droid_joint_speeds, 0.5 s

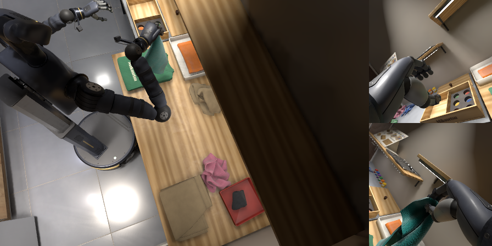R joints 46 51 -19 138 36 -81 42, 518 -213 1243, 61 10 -79, 77 13 62, 0, tips 18 46 121, 23 57 126, 5 56 125, -13 50 122, -27 52 109. L joints 9 44 -15 128 26 -36 23, 543 176 1079, 65 -30 -70, -63 30 -71, 52, tips 15 -13 125, 21 -80 125, 4 -81 125, -13 -81 122, -28 -83 110. Torso joints 756. Base. Camera -54 -737 2136, 29 13 -95, 59 -80 7

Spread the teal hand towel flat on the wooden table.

[0.01, 0.02, 0.03, 0.06, 0.03, -0.05, 0.03, 1.00, 0.000, 0.000, 0.000, 0.000, 0.000, 0.000, 0.000, 0.000, 0.000, 0.000, 0.000, 0.000, 0.000, 0.000, 0.000, -0.05, 0.01, 0.04, 0.06, -0.02, -0.01, 0.02, 0.46, 0.000, 0.000, 0.000, 0.000, 0.000, 0.000, 0.000, 0.000, 0.000, 0.000, 0.000, 0.000, 0.000, 0.000, 0.000, 0.000, -0.063, -0.001, 0.046]
